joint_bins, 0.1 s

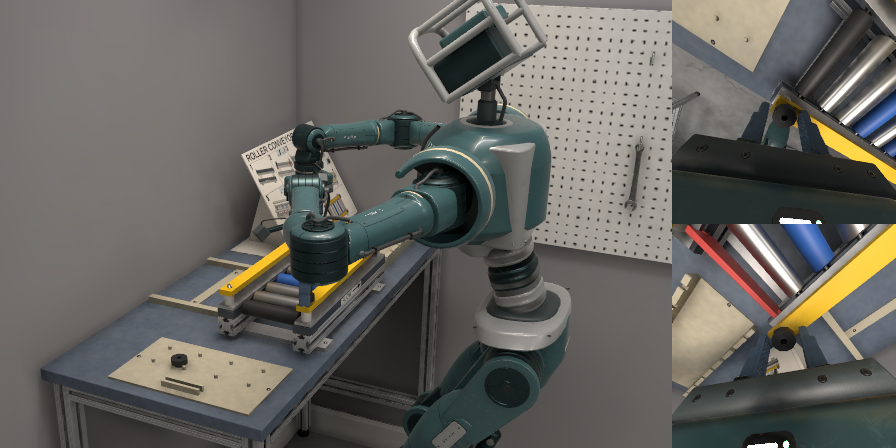R joints 83 31 -82 97 -96 95 -84, 466 -109 926, 0 0 -100, 50 87 0, 41. L joints 85 75 -87 140 -92 91 85, 294 263 926, -1 1 -100, 35 -94 -1, 41. Torso joints 367. Base. Camera -318 1537 1586, 37 -86 -34, -92 -40 1

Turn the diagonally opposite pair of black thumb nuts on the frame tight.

129 128 127 128 129 127 86 94 126 129 130 128 128 128 172 95 128 128 128 128
